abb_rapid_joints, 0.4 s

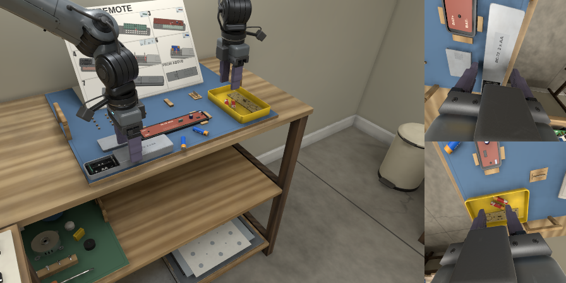R joints 62 43 -110 119 -63 -36 71, 268 -185 114, 1 0 -100, 100 0 1, 45. L joints 60 35 -126 115 -47 -43 71, 197 171 51, 0 0 -100, -100 0 0, 75. Torso joints 729. Base. Camera -412 356 530, 65 -47 -60, -56 -83 4
T_ROB_R: MoveAbsJ [62.4,42.8,-110.1,118.6,-63.2,-36.1,70.7], vmax, fine, tool0;
T_ROB_R: g_MoveTo 44.6;
T_ROB_L: MoveAbsJ [60.2,34.9,-126.3,115.1,-46.6,-43.2,71.1], vmax, fine, tool0;
T_ROB_L: g_MoveTo 74.8;
Set_torso [728.6];
Set_base [0.0,0.0,0.0];

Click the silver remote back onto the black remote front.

T_ROB_R: MoveAbsJ [62.5,42.8,-110.1,118.7,-63.3,-36.1,70.8], vmax, fine, tool0;
T_ROB_L: MoveAbsJ [56.5,36.0,-123.8,112.2,-45.1,-43.7,66.5], vmax, fine, tool0;
Set_base [0.0,-0.1,0.0];
